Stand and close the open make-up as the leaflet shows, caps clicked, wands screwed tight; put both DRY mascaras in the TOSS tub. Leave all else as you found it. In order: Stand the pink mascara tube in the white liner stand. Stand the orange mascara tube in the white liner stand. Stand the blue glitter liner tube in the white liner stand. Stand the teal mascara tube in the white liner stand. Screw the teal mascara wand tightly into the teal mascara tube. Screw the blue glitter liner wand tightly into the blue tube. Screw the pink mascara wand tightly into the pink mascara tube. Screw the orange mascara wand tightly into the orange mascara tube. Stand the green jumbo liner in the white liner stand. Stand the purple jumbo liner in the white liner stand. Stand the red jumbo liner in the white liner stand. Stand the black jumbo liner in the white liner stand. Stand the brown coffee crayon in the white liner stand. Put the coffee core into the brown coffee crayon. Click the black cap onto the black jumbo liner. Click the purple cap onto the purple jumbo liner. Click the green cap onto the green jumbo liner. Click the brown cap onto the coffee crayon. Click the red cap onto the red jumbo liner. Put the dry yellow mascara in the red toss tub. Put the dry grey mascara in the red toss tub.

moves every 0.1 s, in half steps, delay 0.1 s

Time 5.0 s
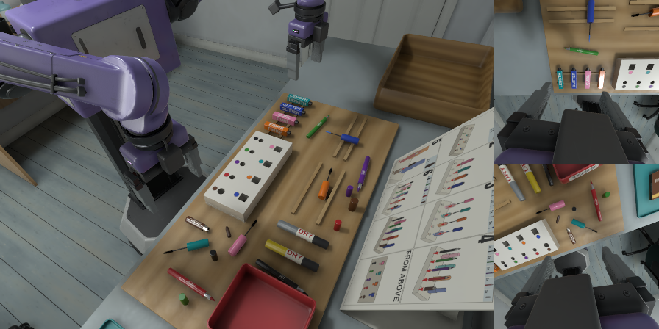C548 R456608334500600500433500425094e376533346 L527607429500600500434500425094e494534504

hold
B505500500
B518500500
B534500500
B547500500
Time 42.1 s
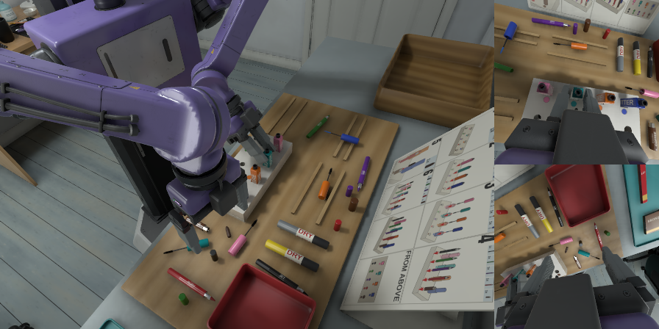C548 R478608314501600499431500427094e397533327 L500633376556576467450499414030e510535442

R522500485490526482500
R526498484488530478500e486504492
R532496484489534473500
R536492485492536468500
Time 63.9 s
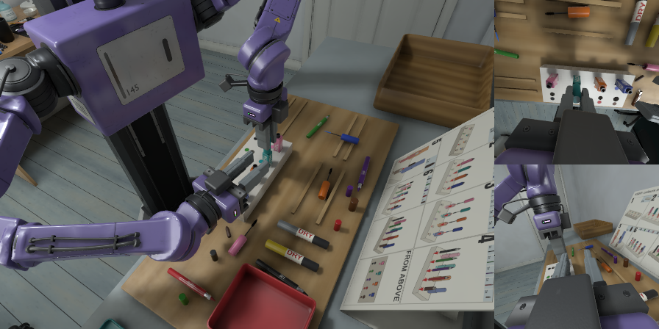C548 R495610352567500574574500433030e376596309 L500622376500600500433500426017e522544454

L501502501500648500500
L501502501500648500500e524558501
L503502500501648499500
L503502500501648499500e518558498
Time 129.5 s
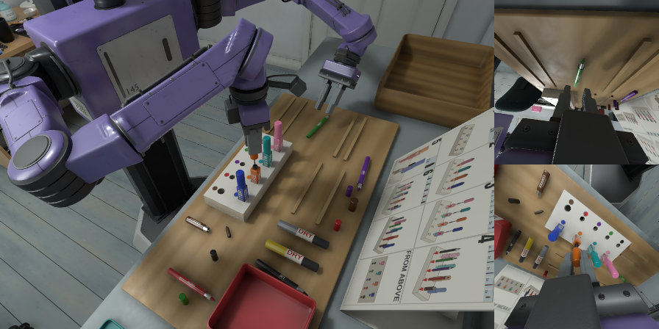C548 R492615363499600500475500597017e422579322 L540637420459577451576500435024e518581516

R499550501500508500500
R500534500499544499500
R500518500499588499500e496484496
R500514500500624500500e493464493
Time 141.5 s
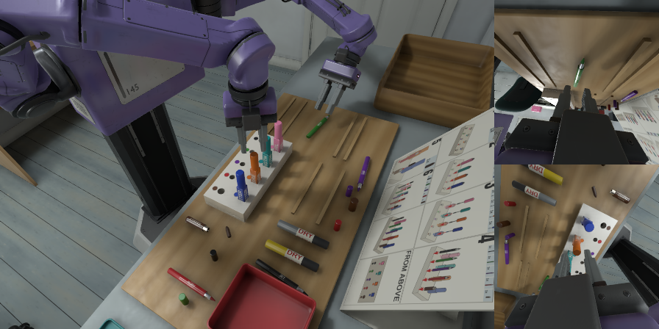C548 R492613363500600500400500493029e416529343 L540637420459577451576500435024e518581516

L501542499500498500500
L500556497
L500556497
L500538500
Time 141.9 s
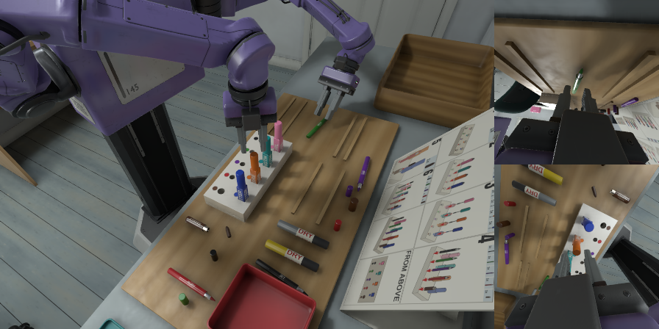C548 R492613363500600500400500493029e416529343 L540644420459577451577500436024e518582515

R499500501 L500520500
hold
hold
hold
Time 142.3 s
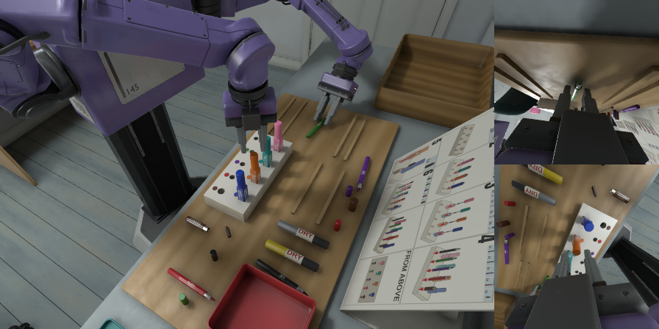C548 R492613363500600500400500493029e416529343 L540646420459577451577500436024e519582515

L500500500500500500476
hold
hold
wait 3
L496470499499504499500
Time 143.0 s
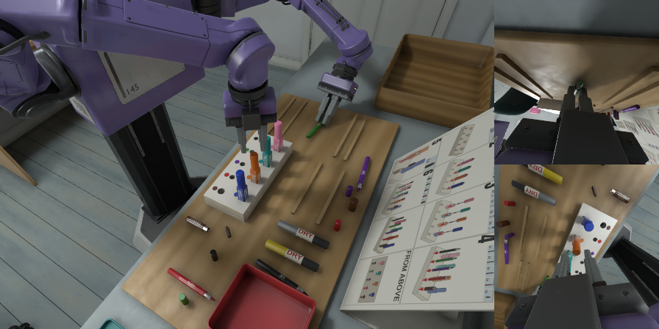C548 R492613363500600500400500493029e416529343 L540646420459577451577500436011e519582515

L491436495494510494500
L478400485481530479500
L460380476467550465500
L445370467456568453500
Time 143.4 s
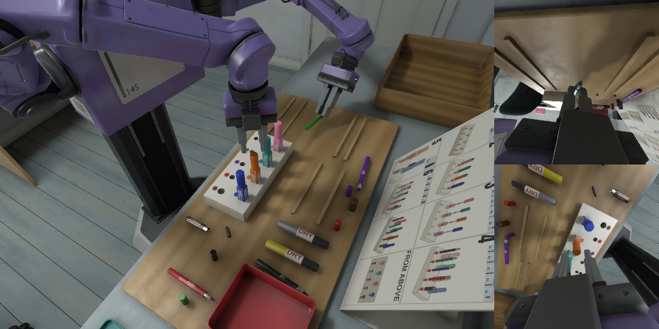C548 R492613364500600500400500493029e416529343 L537633418460576449567487427011e517580517

L438370463452576449500
L435388461449580446500
L435410461449580443500
L437438459448580442500
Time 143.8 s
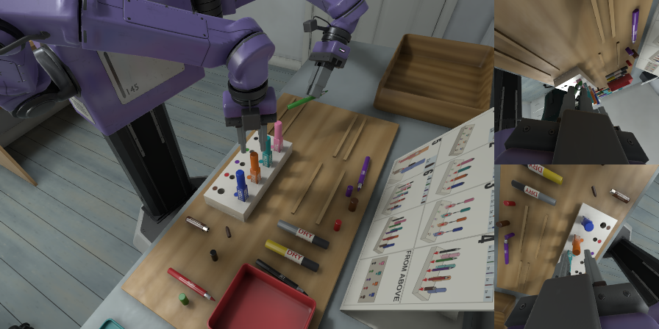C548 R492613363500600500400500493029e416529343 L529616412460575447528455415011e516578518

L437458459448578442500
L437472459448578442500
L435480461448576439500
L435484461449576438500
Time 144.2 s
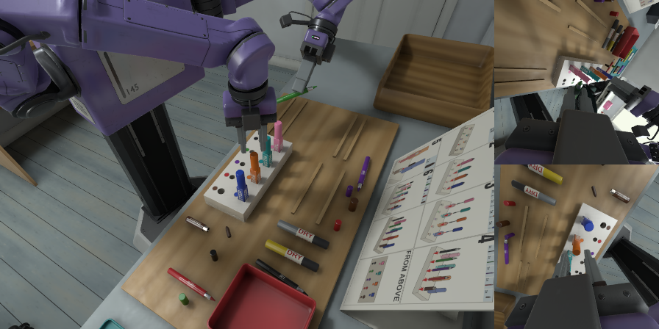C548 R492613363500600500400500493029e416529343 L517608405460571443467430436011e517577517

L435488461447576436500
L438494461449576435500
L437502459449574435500
Re501500501 L437520459447572433500e512512481
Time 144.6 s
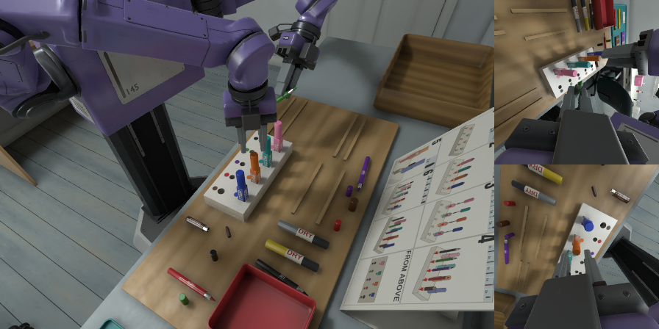C548 R492613364500600500400500493029e416529343 L507607398461569439423439480011e519577514

Re500504494 L435538461447572433500
L437554462449572432500
L438562463450568433500
L445560467457558440500
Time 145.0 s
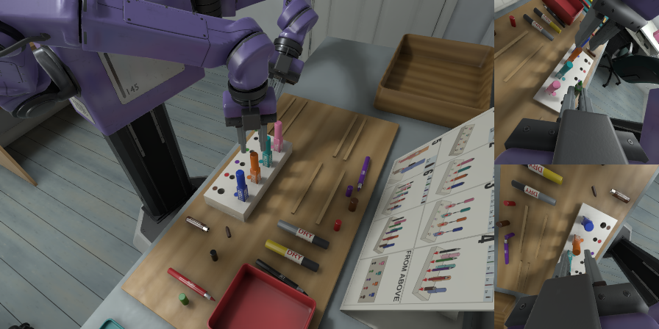C548 R492613364500600500400500493029e416529343 L498613392461566436408469524011e521579512

L457550476465546453500
L473532485478530471500
hold
hold
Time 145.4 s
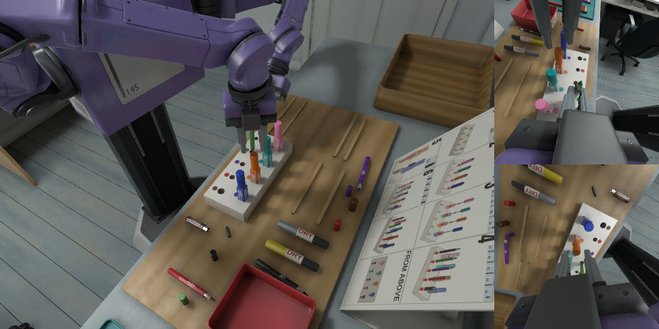C548 R492613363500600500400500493029e416529342 L491621388461564434413499550011e523582508

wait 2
L500502500
L499506501
L499512501
L499514501
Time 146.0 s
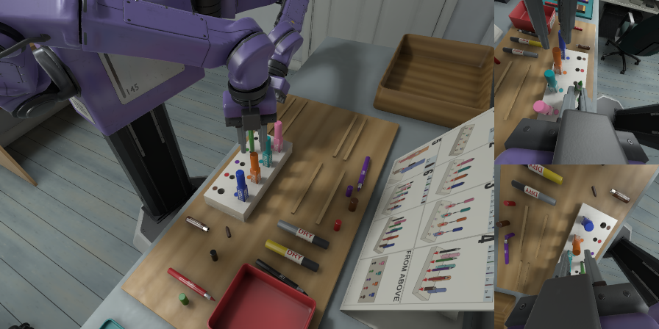C548 R492613363500600500400500493029e416529342 L491622388461564434414500551011e523582508

L500512500
hold
hold
hold
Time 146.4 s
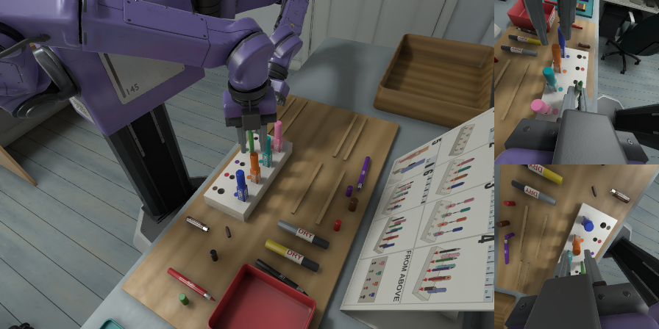C548 R492613363500600500400500493029e416529342 L491624388461564434414500551011e523583507

hold
L500512500
L500524500
L500534500
L500532500
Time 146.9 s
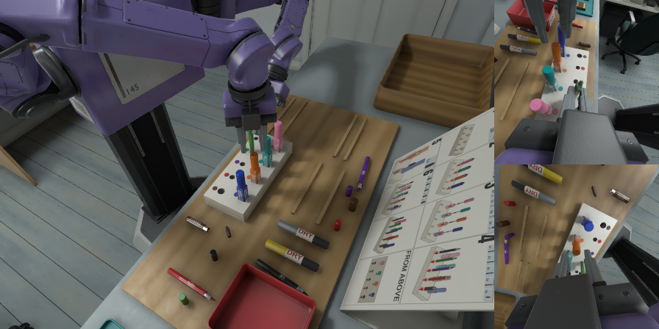C548 R492613363500600500400500493029e416529342 L491626388461564434414500551011e524583507

L499524501
hold
hold
hold
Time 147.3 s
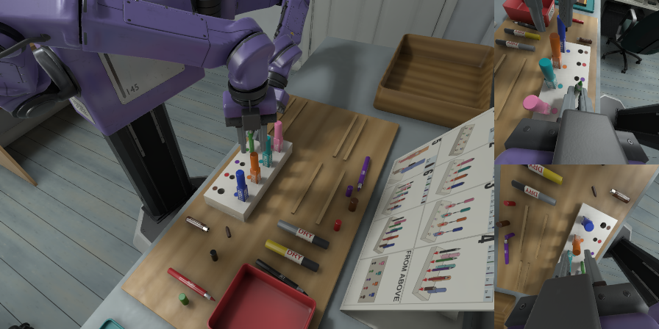C548 R492613363500600500400500493029e416529342 L491629388461564434414500551011e524584507

L500500500500500500513
hold
L500500500
hold
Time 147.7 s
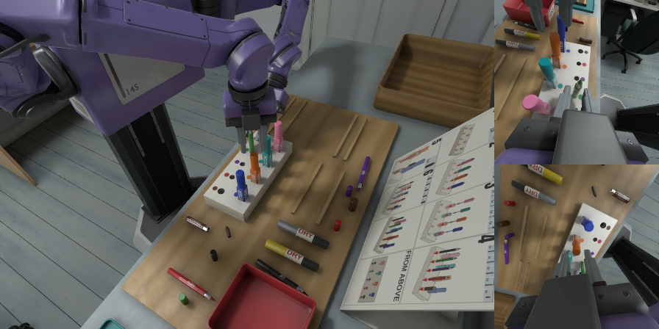C548 R492613363500600500400500493029e416529342 L491630388461564434414500551024e524584507

hold
hold
hold
hold
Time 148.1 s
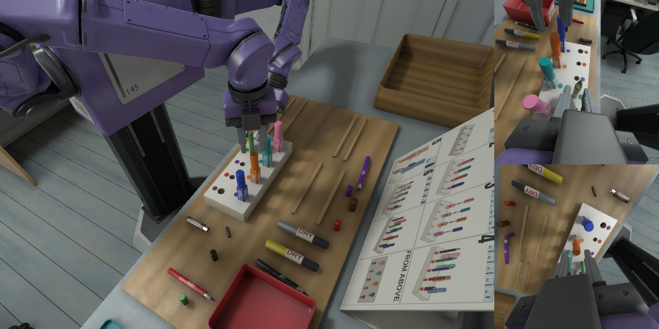C548 R492613363500600500400500493029e416529342 L491630388461564434414500551024e524584507

R481496479 L510482518
R461490457 L522460532501500499500
R434482427e425488457 L532422533506500497500
R414478407e404490447 L540398519515500493500
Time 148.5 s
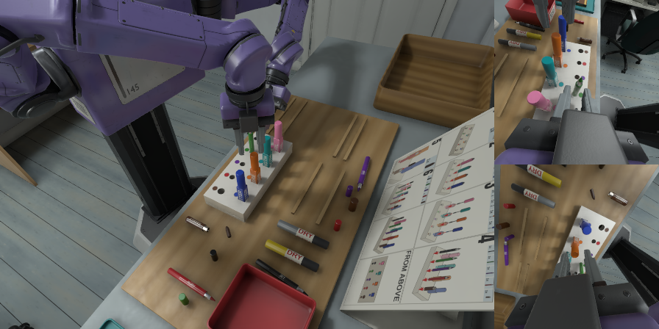C548 R490612361500600500400500493029e414528341 L492627390461564434414500550024e522583510

R403476394e388496443 L565404493534500485500
R398476387e383500446 L595428469552498475500
R397476385e380508452 L622462453568496466500e565464344
R397476385e382514459 L639486447577496460500
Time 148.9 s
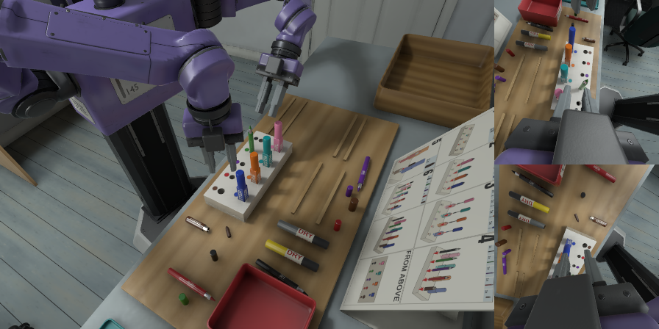C548 R474608343501600500400501493029e392527330 L504612391468579448413498550024e528577499

R395476387e383522466 L646502445582496457500
R395474387e386530472 L647508447584496455500
R397474388e391534479 L650512447584494453500
R401476392e402538484 L649516448582494451500
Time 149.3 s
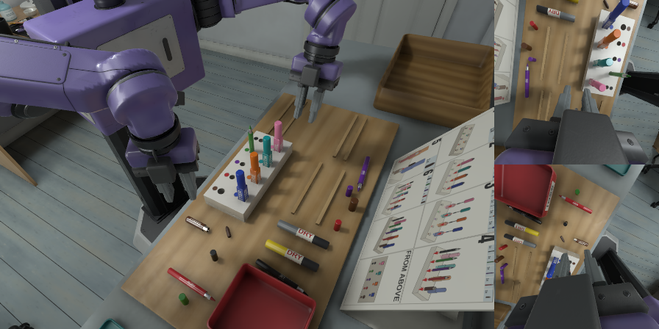C548 R459604326501600500400501493029e377530325 L525612383485597483412495547024e532570476

R416480409e421534491 L643530451575494453500
R435484430e442528494 L630548456570496456500
R459490456 L604578466556498462500
L576604475542498471500
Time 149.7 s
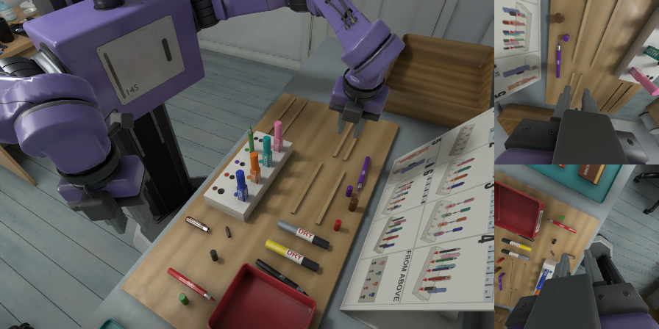C548 R444601309501600501400501493029e361537323 L550618374511595531410496542024e522567436

L546606486525500480500
L528594494515500487500
L514562497
hold
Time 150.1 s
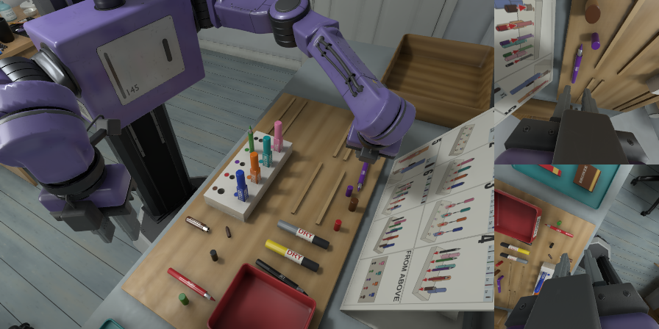C548 R443600307500600500400500493029e360537323 L558633372519588545409499541024e516576425

hold
hold
hold
hold
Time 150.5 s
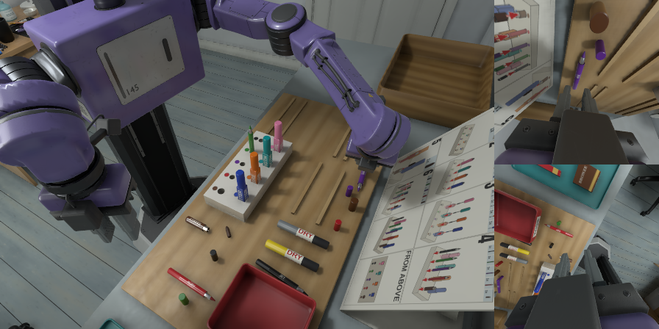C548 R443600308500600500400500493029e360537323 L559637372521587546409500542024e515578423

L501522499500502500500
L501542499
L501558499
L500556500
